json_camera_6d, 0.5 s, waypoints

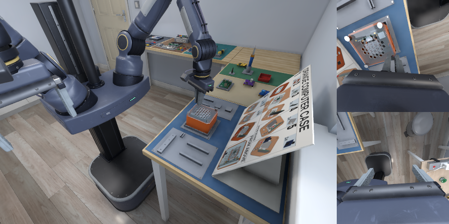R -261 28 317, 3 78 63, -62 51 -60, 110. L 135 -49 693, 3 78 63, -50 -53 69, 10. Base. Camera 484, -4 -78 -62
{"right": {"position": [-0.261, 0.028, 0.317], "rotation": [0.781, 0.370, -0.504, -0.624, 0.506, -0.595], "gripper": 0.110}, "left": {"position": [0.135, -0.049, 0.693], "rotation": [-0.864, 0.337, -0.374, -0.502, -0.528, 0.685], "gripper": 0.010}, "base": [0.000, 0.000, 0.000]}

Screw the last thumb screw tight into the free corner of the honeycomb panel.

{"right": {"position": [-0.261, 0.028, 0.317], "rotation": [0.781, 0.369, -0.504, -0.624, 0.506, -0.596], "gripper": 0.110}, "left": {"position": [0.135, -0.049, 0.694], "rotation": [-0.829, -0.329, 0.452, 0.558, -0.535, 0.634], "gripper": 0.001}, "base": [0.000, 0.000, 0.000]}
